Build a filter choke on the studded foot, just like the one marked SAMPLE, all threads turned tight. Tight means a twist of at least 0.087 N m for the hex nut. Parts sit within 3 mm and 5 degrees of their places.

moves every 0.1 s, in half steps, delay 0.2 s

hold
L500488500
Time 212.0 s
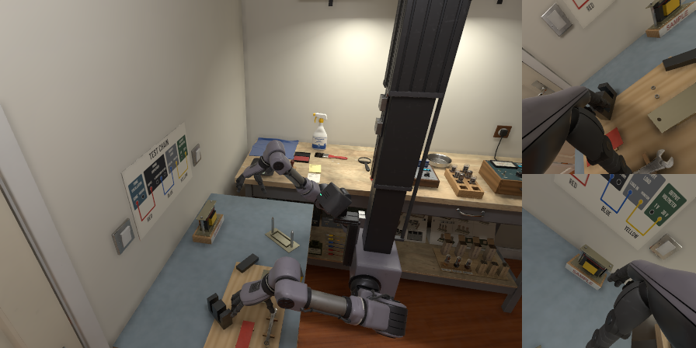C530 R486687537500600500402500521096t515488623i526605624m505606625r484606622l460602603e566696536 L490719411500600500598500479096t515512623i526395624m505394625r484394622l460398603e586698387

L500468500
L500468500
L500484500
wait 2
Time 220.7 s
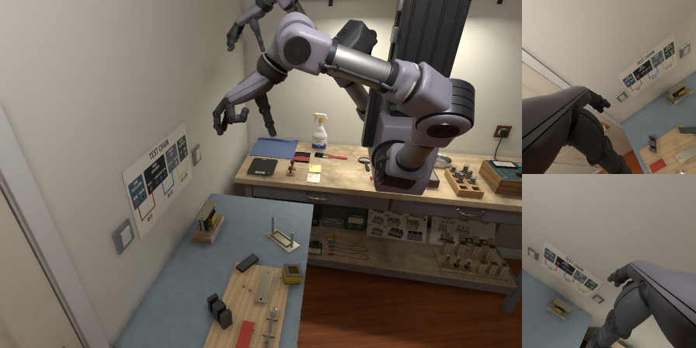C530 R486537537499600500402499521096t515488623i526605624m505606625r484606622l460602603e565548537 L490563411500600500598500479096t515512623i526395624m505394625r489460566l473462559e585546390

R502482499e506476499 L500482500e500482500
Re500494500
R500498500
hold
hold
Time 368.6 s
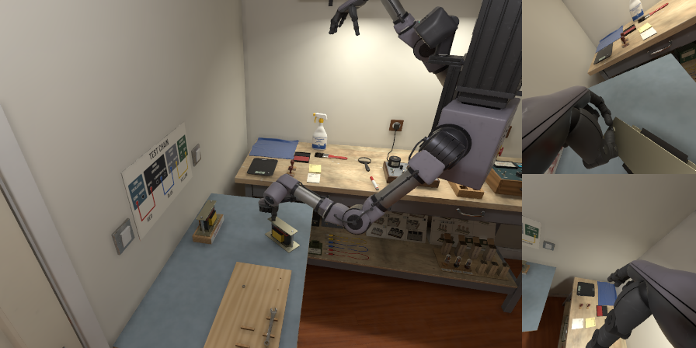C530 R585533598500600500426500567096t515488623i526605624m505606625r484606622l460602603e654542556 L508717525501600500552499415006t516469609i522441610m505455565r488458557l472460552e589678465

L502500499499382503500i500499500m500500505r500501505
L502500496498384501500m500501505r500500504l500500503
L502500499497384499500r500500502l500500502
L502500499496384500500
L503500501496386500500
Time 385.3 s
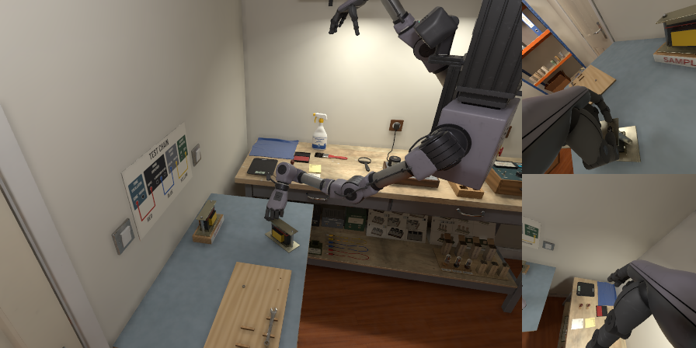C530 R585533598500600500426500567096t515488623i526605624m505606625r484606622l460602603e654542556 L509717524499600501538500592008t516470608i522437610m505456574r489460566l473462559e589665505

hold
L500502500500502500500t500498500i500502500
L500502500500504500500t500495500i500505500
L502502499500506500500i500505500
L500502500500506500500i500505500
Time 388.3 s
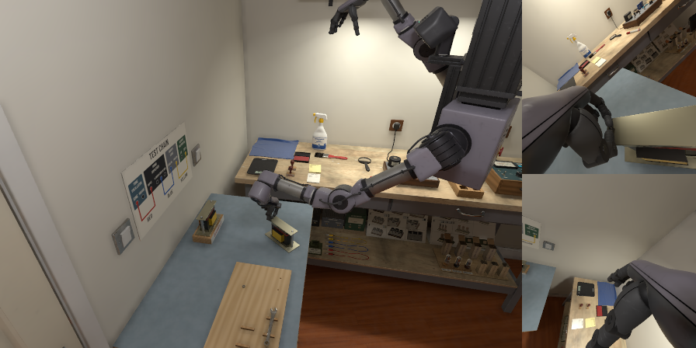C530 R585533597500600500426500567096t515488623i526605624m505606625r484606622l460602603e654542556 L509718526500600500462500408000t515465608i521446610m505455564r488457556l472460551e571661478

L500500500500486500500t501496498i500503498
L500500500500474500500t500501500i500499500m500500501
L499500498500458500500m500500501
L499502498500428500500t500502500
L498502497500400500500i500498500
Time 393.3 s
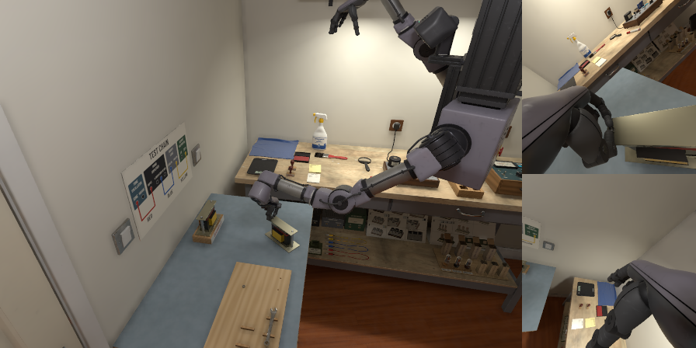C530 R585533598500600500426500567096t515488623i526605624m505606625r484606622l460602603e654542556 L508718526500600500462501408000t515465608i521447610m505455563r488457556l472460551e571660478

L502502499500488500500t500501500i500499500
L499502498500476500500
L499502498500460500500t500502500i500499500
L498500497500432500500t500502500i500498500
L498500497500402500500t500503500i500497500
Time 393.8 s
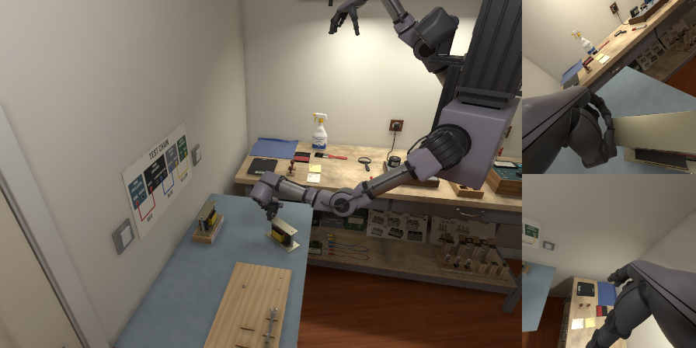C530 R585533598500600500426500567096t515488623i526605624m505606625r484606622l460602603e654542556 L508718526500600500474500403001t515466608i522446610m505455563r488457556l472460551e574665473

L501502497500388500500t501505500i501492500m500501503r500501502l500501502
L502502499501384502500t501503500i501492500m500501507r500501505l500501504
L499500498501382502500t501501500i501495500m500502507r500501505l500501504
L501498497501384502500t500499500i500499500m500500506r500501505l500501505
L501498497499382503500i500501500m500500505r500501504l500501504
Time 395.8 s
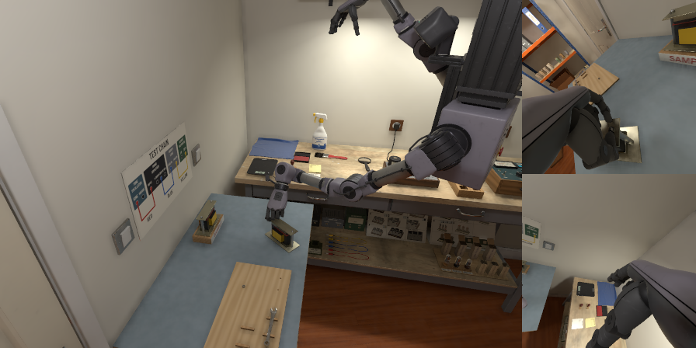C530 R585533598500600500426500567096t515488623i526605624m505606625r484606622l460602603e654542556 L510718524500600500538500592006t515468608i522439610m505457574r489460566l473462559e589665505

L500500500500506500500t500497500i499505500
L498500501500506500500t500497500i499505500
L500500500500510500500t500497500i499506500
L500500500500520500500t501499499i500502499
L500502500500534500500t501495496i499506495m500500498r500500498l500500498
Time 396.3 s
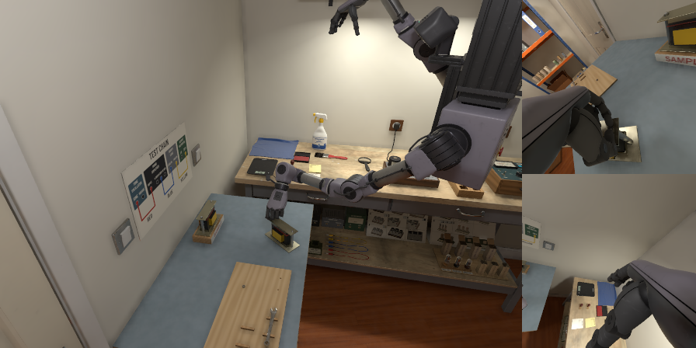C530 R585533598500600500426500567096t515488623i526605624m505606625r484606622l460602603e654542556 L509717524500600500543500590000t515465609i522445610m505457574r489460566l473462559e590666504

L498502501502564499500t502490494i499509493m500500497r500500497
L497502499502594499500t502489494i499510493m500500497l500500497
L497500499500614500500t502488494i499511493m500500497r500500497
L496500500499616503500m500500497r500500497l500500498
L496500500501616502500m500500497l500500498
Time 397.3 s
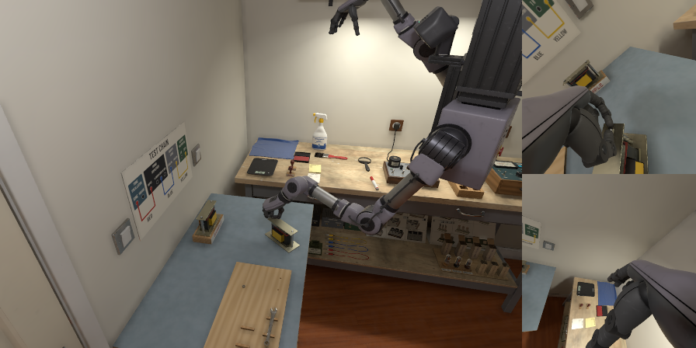C530 R585533598500600500426500567096t515488623i526605624m505606625r484606622l460602603e654542556 L508718525500600499584499445000t514465608i521446610m505456566r489460558l473462554e597682471

L498500504502618499500
L498500504502614499500
L498500504502612499500m500499499r500498499l500499499
L499500503501608497500
L499498503502574496500
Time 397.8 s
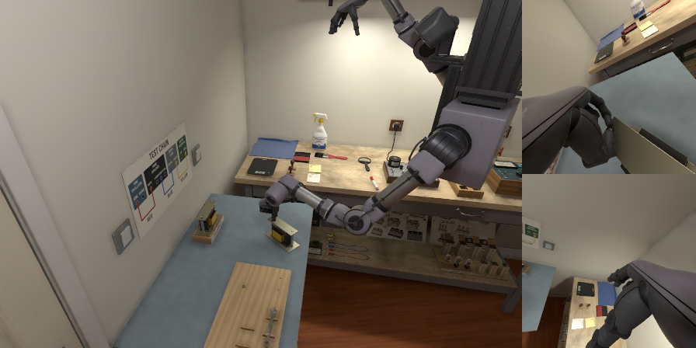C530 R585533598500600500426500567096t515488623i526605624m505606625r484606622l460602603e654542556 L508718526499600499505499400000t515466608i521447610m505456563r488459557l473461552e578669470

L501498502502532496500
hold
hold
L498498501499494498500t501489495i499509494
L498498501500486500500t501495498i500504498
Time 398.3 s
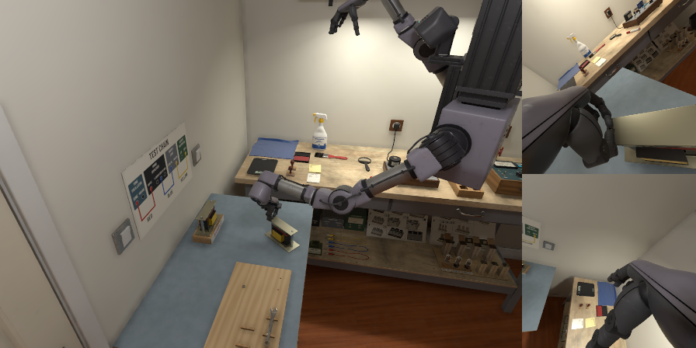C530 R585533597500600500426500567096t515488623i526605624m505606625r484606622l460602603e654542556 L508718526500600501462501408000t516466608i521447610m505455563r488457556l472460551e571660478

L498498501500474500500t500501500i500499500
L498498501500458500500
L497500499500428500500t500501500
L500504496500402500500t500501500i500498500
L501504495500388500500t500503500i500497500
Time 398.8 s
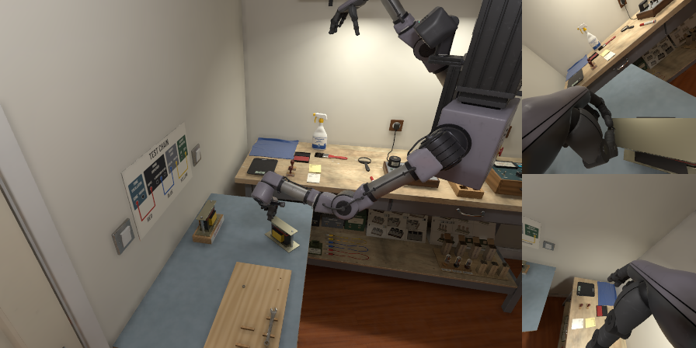C530 R585533598500600500426500567096t515488623i526605624m505606625r484606622l460602603e654542556 L508717526500600500486500401001t515467609i521446610m505455563r488457556l472460551e577669470

L501500497500384500500t500505500i501492500m500501504r500502504l500501503
L501500497501384502500t500503500m500502507r500503506l500501504
L501500497501382502500t500501500m500502508r500503507l500501504
L502502496498386501500t500499500i500499500m500500506r500501506l500501505
L501500497498384501500m500499505r500500504
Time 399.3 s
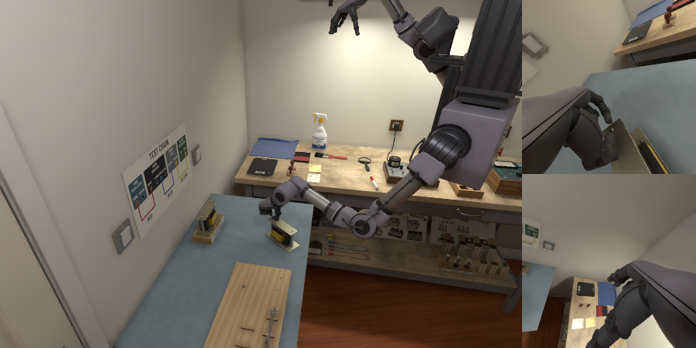C530 R585533598500600500426500567096t515488623i526605624m505606625r484606622l460602603e654542556 L508718525501600501583500444008t515470609i522438610m505457569r489460561l473461555e596682470

L503502498498382501500r500500503l500501503
L504500500497384502500
L503500501496384500500
L504500502497382499500
L503500501497384499500
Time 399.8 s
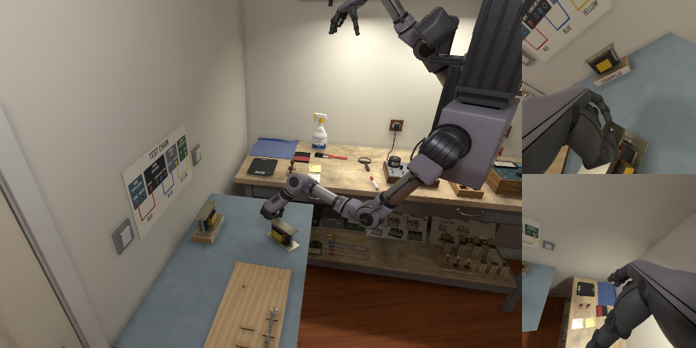C530 R585533598500600500426500567096t515488623i526605624m505606625r484606622l460602603e654542556 L509718524500600502594500534007t515470609i522438610m505456574r489460566l473462559e600679491

L505498501496392498500
L504496500495428499500
hold
hold
L500500500499500498500
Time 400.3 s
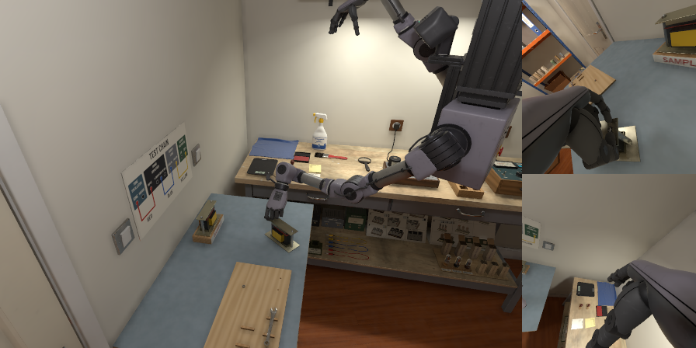C530 R585533598500600500426500567096t515488623i526605624m505606625r484606622l460602603e654542556 L509717524499600500538500592007t515470609i522438610m505456574r489460566l473462559e589665505

hold
hold
L500502500500502500500t500498500i500502500
L501504497500504500500t500495500i500505500
L501504497500504500500
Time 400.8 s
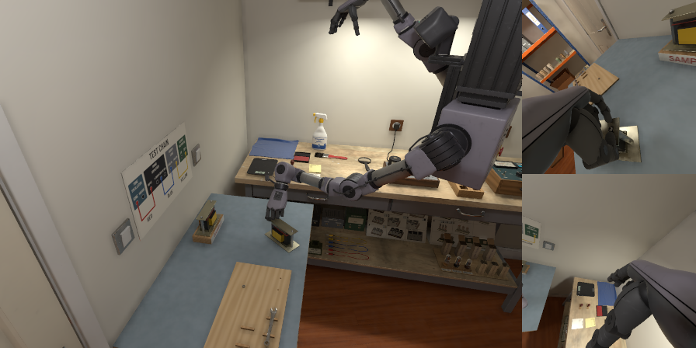C530 R585533598500600500426500567096t515488623i526605624m505606625r484606622l460602603e654542556 L509718524500600500538500592007t515469609i522438610m505456574r489460566l473462559e589665505

L500502500500506500500t500496500i500505500
L498500501500508500500t500502500i500505500
L500500500500510500500i499505500
L499500498500520500500t500501499i500501499
L500500500500534500500t501495498i500503497m500500499r500500499
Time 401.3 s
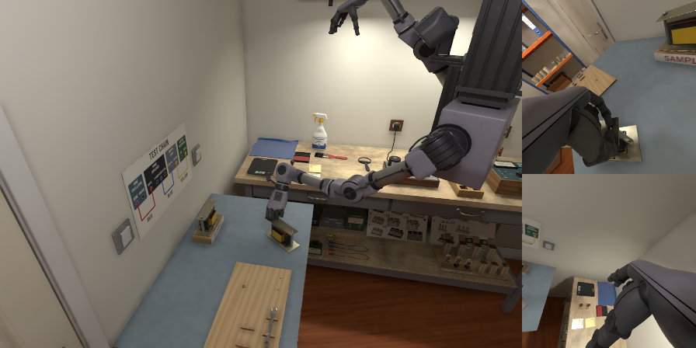C530 R585533598500600500426500567096t515488623i526605624m505606625r484606622l460602603e654542556 L509718524500600500544501590001t515467609i522446610m505456574r489460566l473462559e590667504

L500502500500550500500t501494498i500504497m500500498r500500498l500500499
L500502500500560500500
L499502498500566500500t501495498m500500498r500499498l500500498
L499502498500566500500t501494498i500506497m500500498r500499498
L500502500500556500500t501493498i500507497l500499498
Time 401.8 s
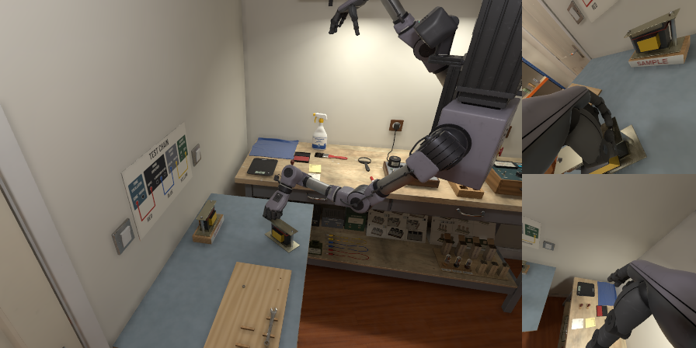C530 R585533598500600500426500567096t515488623i526605624m505606625r484606622l460602603e654542556 L509718524500600500579500561000t516465608i522445609m505456572r489460564l473462558e598676495

L500502500502546499500t501493497i500507496m500500498
L500502500502542499500t501492496i500508495r500500499
L500504500500540500500
L500504500500538500500t501491496i499510495m500500499r500500499l500500499
L500502500500540500500
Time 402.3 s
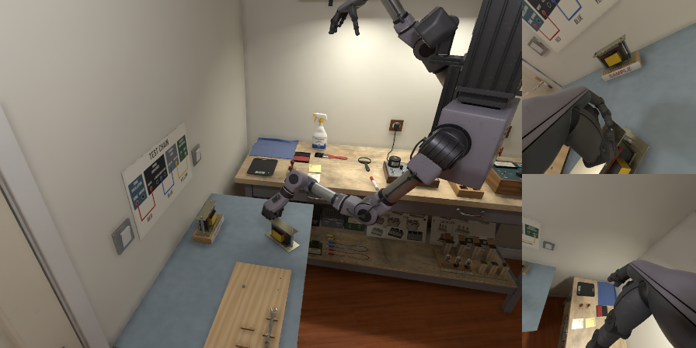C530 R585533598500600500426500567096t515488623i526605624m505606625r484606622l460602603e654542556 L508718524500600500597500523000t516465608i522445610m505456569r489459562l473461556e601681487

L500504500502540499500t501489495i499511494m500500499r500500499
L500504500502540499500
L501504502500540500500t501488494i499512492m500500499
L501504502500538500500
L501504502502538499500t501486493i499513491m500500499r500499499l500500499
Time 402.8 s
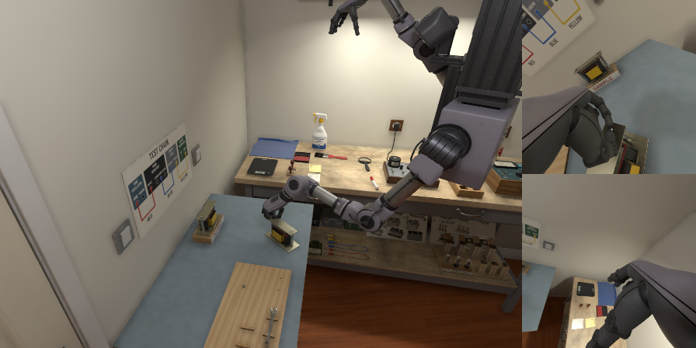C530 R585533598500600500426500567096t515488623i526605624m505606625r484606622l460602603e654542556 L508718524500600500599500487000t516466609i522445610m505456568r489459561l473462555e601683479

L500504500502540499500
L500504500500540500500t502485492i499514490m500500499
L501504502500540500500
L501504502500540500500t502484491i499515489r500500499l500499499
L501504502501540497500
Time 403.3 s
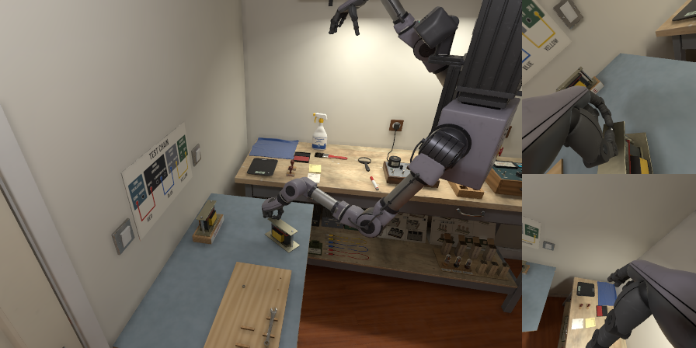C530 R585533598500600500426500567096t515488623i526605624m505606625r484606622l460602603e654542556 L508718525499600500588501453000t516465608i522445610m505456567r488458560l473462554e598683472

L501504502501540497500t502483491i499516489m500499499
L500502500502540499500
L500502500500538500500t503482491i499517488m500500499r500500499
L500504500500538500500
L500504500500540500500t502481490i498518487m500500499l500500499
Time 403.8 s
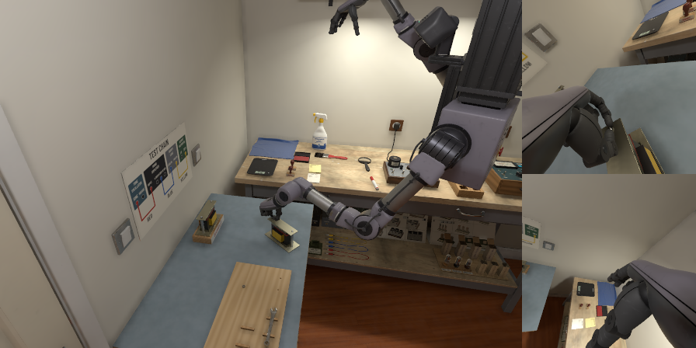C530 R585533598500600500426500567096t515488623i526605624m505606625r484606622l460602603e654542556 L508718525500600500566500425000t516465608i521446610m505455566r488458559l472461553e593681466

L500504500499538498500t502480489r500499499
L500504500499528498500t502479488i498519486
L500504500501520497500
L500500500500494500500t503478487i499519485m500500499r500500499
hold
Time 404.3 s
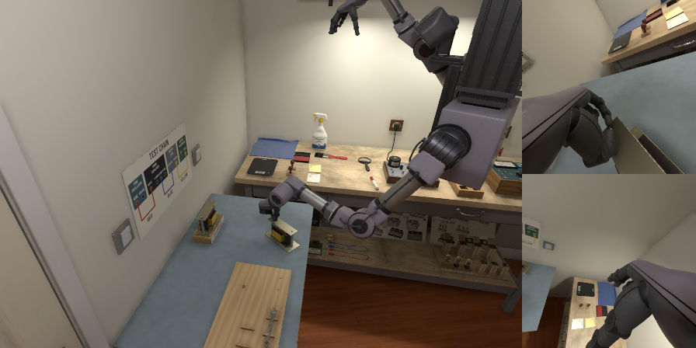C530 R585533598500600500426500567096t515488623i526605624m505606625r484606622l460602603e654542556 L508718525500600500542500409000t516465608i521446610m505455565r488457558l472461552e587677465

Lt503477486i498520483l500499499
hold
Lt504476485i499521482m500500499r500500499
L500500500500502500500
L500502500500506500500
L500502500500510500500
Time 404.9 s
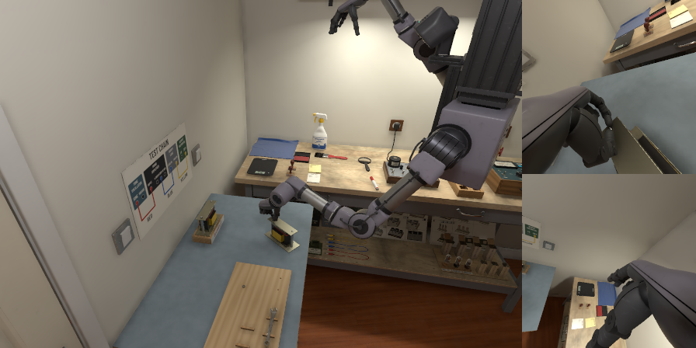C530 R585533598500600500426500567096t515488623i526605624m505606625r484606622l460602603e654542556 L508718525500600500547500412000t515465608i521446610m505456564r488457556l472460551e588678465

L500502500500514500500
L500502500500520500500
L501502502500522500500
L501502502500522500500
L501502502500522500500
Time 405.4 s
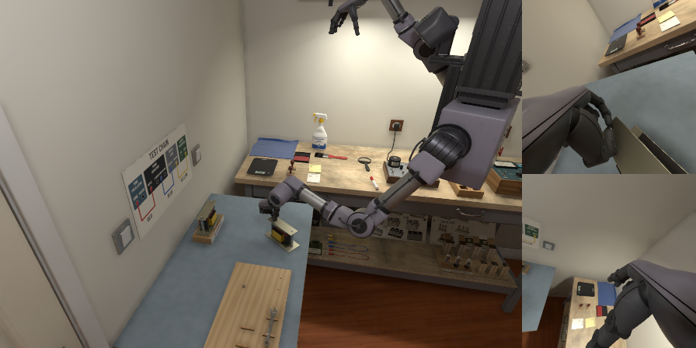C530 R585533598500600500426500567096t515488623i526605624m505606625r484606622l460602603e654542556 L508718525499600500536500407000t516465609i521446610m505456563r488458556l472460551e586676465

L500502500500518500500
L500502500500510500500
hold
hold
Lt502485492i499514490
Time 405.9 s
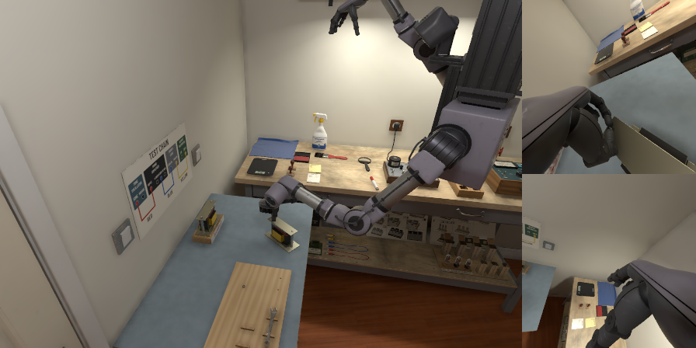C530 R585533598500600500426500567096t515488623i526605624m505606625r484606622l460602603e654542556 L508718525499600500524500403000t516465609i522446610m505456563r488458556l472460551e584675465

Lt500497499i500503499
Lt500501500i500499500
hold
Lt500501500i500498500
Lt500502500i500498500
Lt500505500i500495500
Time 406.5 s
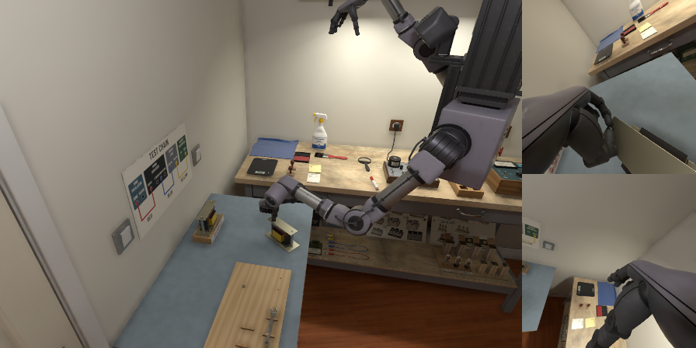C530 R585533598500600500426500567096t515488623i526605624m505606625r484606622l460602603e654542556 L508718525499600500523500403001t516466609i522445610m505456563r488458556l472460551e584675465

Lt500508500i501491500m500501504r500501504l500501503
Lt500505500m500501507r500501505l500501504
Lt499502500m500502507r500500506l500501504
Lm500500506r500501506l500501504
Lm500500504l500501504
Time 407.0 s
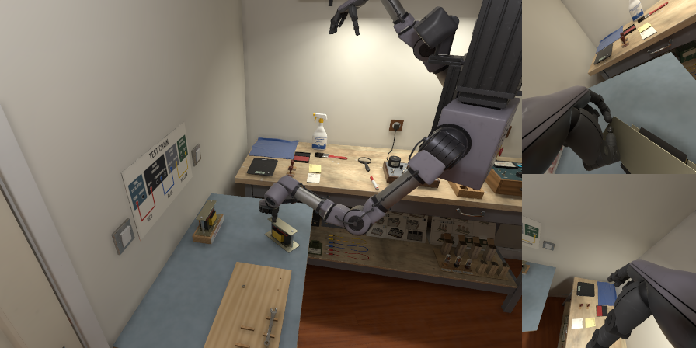C530 R585533598500600500426500567096t515488623i526605624m505606625r484606622l460602603e654542556 L508718525499600500523500403011t516473609i522436610m505457568r488459560l472461555e584674465

Lm500499503r500502503l500501503
Lr500501502l500501502
hold
hold
L496476489
L489456474500498500500
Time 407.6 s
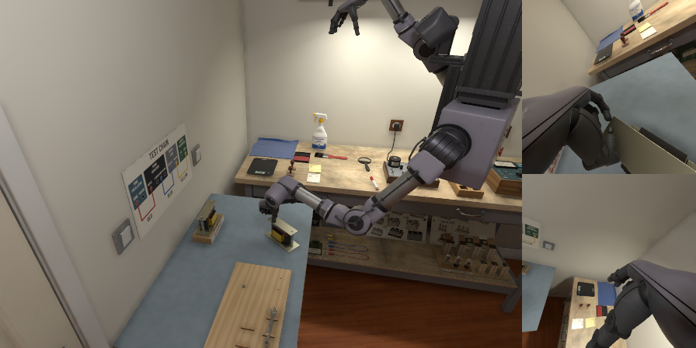C530 R585533598500600500426500567096t515488623i526605624m505606625r484606622l460602603e654542556 L508718525499600500523500403012t515472609i523435610m505456574r489460566l473462559e584674465

L477466442500488500500
L468490414501476497500
L464512396501470497500
L460520396500468500500
L462526397500468500500
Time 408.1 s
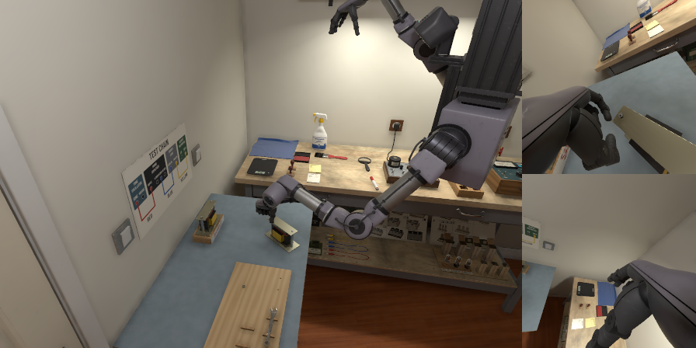C530 R585533598500600500426500567096t515488623i526605624m505606625r484606622l460602603e654542556 L503712512500600500534500406012t515472609i523435610m505456574r489460566l473462559e581671450

L462528397500470500500
L461530395500470500500
L460530393500468500500
L461528398500468500500
L461528395498468501500
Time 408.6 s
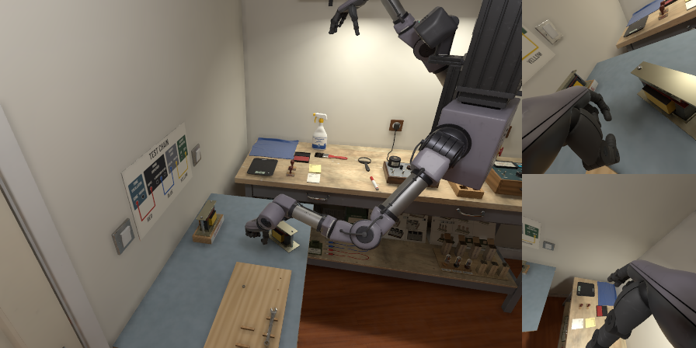C530 R585533598500600500426500567096t515488623i526605624m505606625r484606622l460602603e654542556 L492720482501600500561500421012t515472609i523435610m505456574r489460566l473462559e581666434

L461528398499470503500
L463528401501470502500
L466524411500472500500
L472520426498478501500
L478514443498484501500
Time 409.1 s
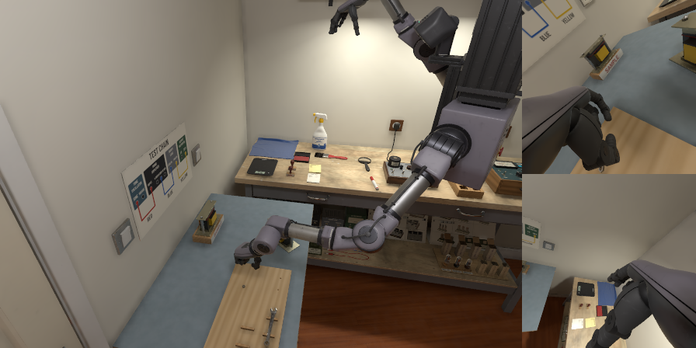C530 R585533598500600500426500567096t515488623i526605624m505606625r484606622l460602603e654542556 L483727458501600501579500439012t515472609i523435610m505456574r489460566l473462559e578661429

L483512456498490501500
L492506479500494500500
L499504494500498500500
hold
hold
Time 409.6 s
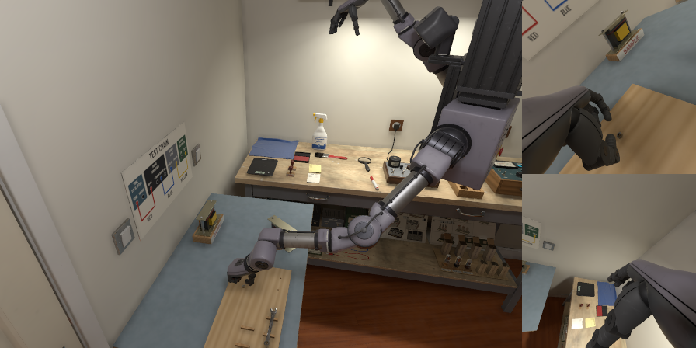C530 R585533598500600500426500567096t515488623i526605624m505606625r484606622l460602603e654542556 L478730447500600501585500448012t515472609i523435610m505456574r489460566l473462559e576659431

hold
hold
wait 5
L499510498500492500500
L501520497498486501500
L502530499498490501500
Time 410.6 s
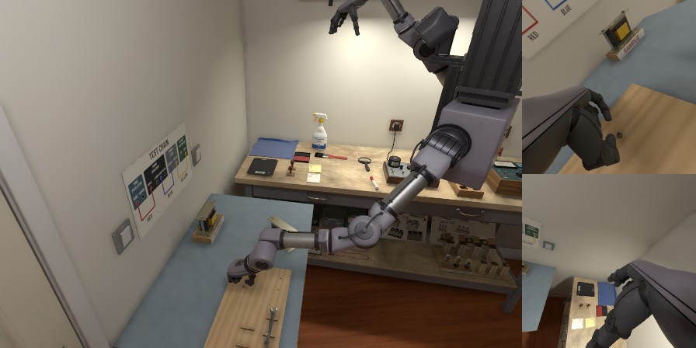C530 R585533598500600500426500567096t515488623i526605624m505606625r484606622l460602603e654542556 L478730447500600500586500449012t515472609i523435610m505456574r489460566l473462559e576659431

L502534499
L498528501
L500520500
L500510500
L500508500
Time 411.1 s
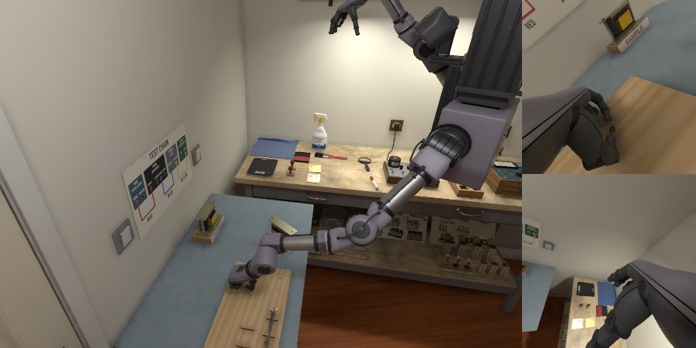C530 R585533598500600500426500567096t515488623i526605624m505606625r484606622l460602603e654542556 L478738446500600500588500453012t515472609i523435610m505456574r489460566l473462559e575661436

hold
hold
Lt500499500
hold
hold
L500502500
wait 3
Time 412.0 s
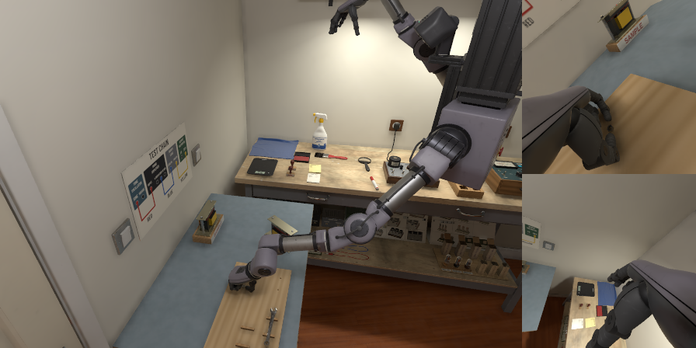C530 R585533598500600500426500567096t515488623i526605624m505606625r484606622l460602603e654542556 L478738446500600500588500453011t515472608i522435610m505456574r489460566l473462559e575661438

hold
Lt500497500i499503500
Lt500496500i499505500
hold
Lt500497500i499505500
Li499505500
Lt500498500i499505500
Lt500497500i499505500
Lt500496500i499505500
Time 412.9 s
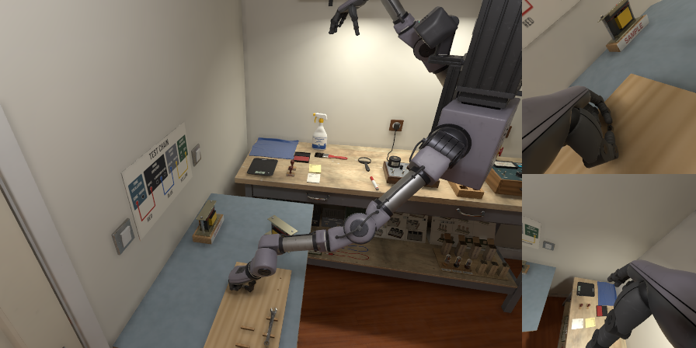C530 R585533598500600500426500567096t515488623i526605624m505606625r484606622l460602603e654542556 L478738446500600500588500453003t515467608i522443610m505456574r489460566l473462559e574661438

Li500503500
Lt501499499i500502499
Lt501497498i500503497m500500497r500500498l500500498
Lr500500497
Lt501495498i500505497m500500497l500500497
Lm500500497r500500497
Lm500500497r500500497l500500498
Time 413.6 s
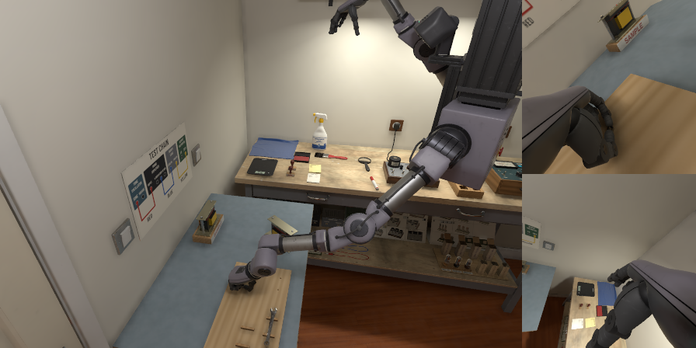C530 R585533598500600500426500567096t515488623i526605624m505606625r484606622l460602603e654542556 L478739446500600500588500453000t515466608i522446609m505456571r489460564l473462558e574661438

Lm500500497l500500498
Lm500500497r500499497l500500498
L502500499
L502494499m500499498l500499498
L500488500r500499499
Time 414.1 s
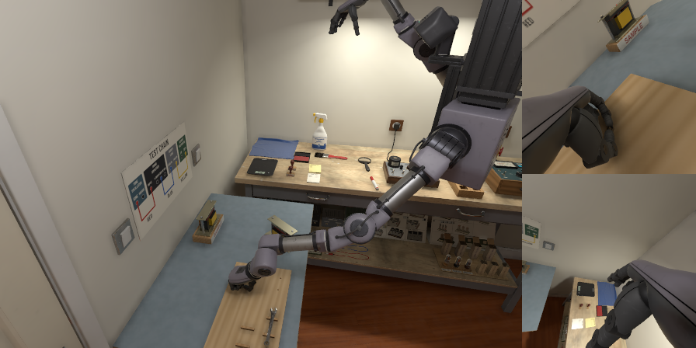C530 R585533598500600500426500567096t515488623i526605624m505606625r484606622l460602603e654542556 L478739446500600500588500453000t515465608i522446609m505456567r489460560l473462554e575661438

L498484501
L503478505500496500500m500500498r500499498l500499499
L513470513500492500500
L524466525500484500500
L538468540502474499500
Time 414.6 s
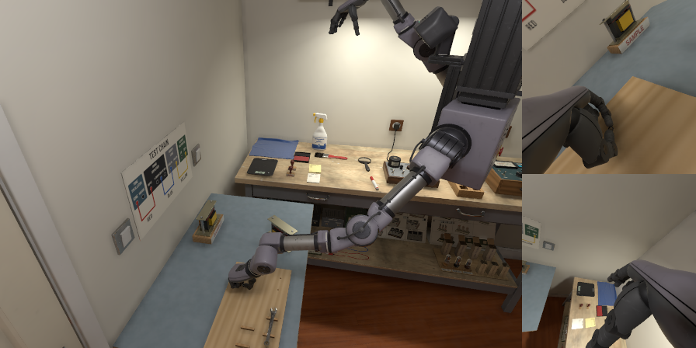C530 R585533598500600500426500567096t515488623i526605624m505606625r484606622l460602603e654542556 L479734447500600499589500455000t515465608i521446609m505455565r488458558l473461552e578662432

L548472550502466499500
L550474554500462500500
L549476555500462500500
L549478555502462499500
L551478556502462499500
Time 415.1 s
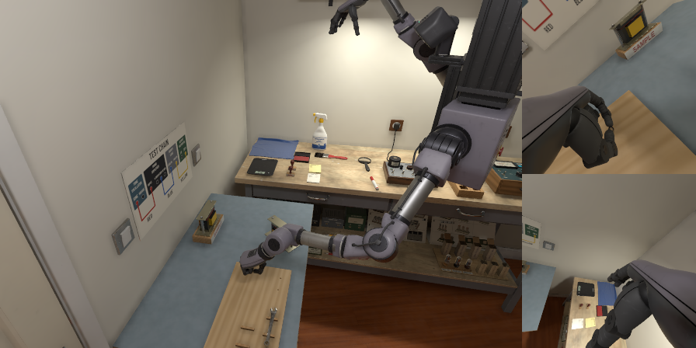C530 R585533598500600500426500567096t515488623i526605624m505606625r484606622l460602603e654542556 L490726458500600499598500480000t515465608i521446609m505456564r488458557l472461552e590668424

L550478554500462500500
L550478554499462498500
L550480554499462498500
L549478555500462500500
L551480556499462498500
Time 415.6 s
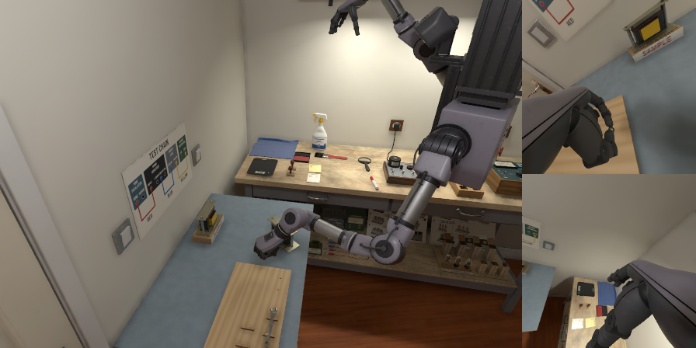C530 R585533598500600500426500567096t515488623i526605624m505606625r484606622l460602603e654542556 L503720472500600500599500514000t515465608i521446609m505456564r488458557l472461552e598677433

L549480555501462497500
L550480557501462497500
L550480557499462498500
L550480557499462498500
L551482558499462498500
